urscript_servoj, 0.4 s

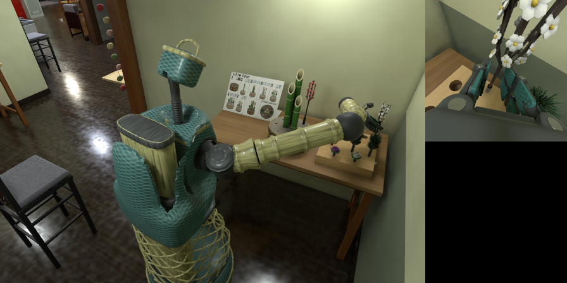R joints 118 49 44 77 56 71 100, 941 -665 144, 38 -73 -57, -89 -46 0, 30. Torso joints 502. Base. Camera -629 -738 1020, 62 51 -59, 61 -79 -3
servoj([2.0561, 0.8533, 0.7641, 1.3411, 0.9712, 1.2344, 1.7376])
rq_move(187)
set_torso([0.502])
set_base([0.000, 0.000, 0.0000])

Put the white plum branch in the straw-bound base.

servoj([2.0582, 0.8571, 0.7636, 1.3452, 0.9691, 1.2279, 1.7329])
rq_move(255)
set_base([0.000, 0.000, -0.0003])
